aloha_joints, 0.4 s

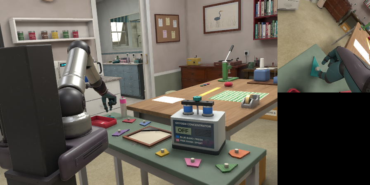R joints -27 60 -3 61 -33 30 56, 722 260 55, 0 -1 -100, 100 -10 0, 11, tips 15 28 125, 15 65 126, 6 44 75, -10 40 66, -21 39 59. Torso joints 654. Camera -578 -569 451, 89 41 -19, 41 -91 -8
[-0.464, 1.046, -0.053, 1.070, -0.575, 0.530, 0.976, 0.12, 0.015, 0.028, 0.125, 0.015, 0.065, 0.126, 0.006, 0.044, 0.075, -0.010, 0.040, 0.066, -0.021, 0.039, 0.059, 0.654]

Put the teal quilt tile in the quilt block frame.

[-0.469, 1.070, -0.063, 1.064, -0.577, 0.513, 0.988, 0.12, 0.015, 0.028, 0.125, 0.015, 0.066, 0.126, 0.006, 0.044, 0.074, -0.010, 0.040, 0.066, -0.021, 0.039, 0.060, 0.654]
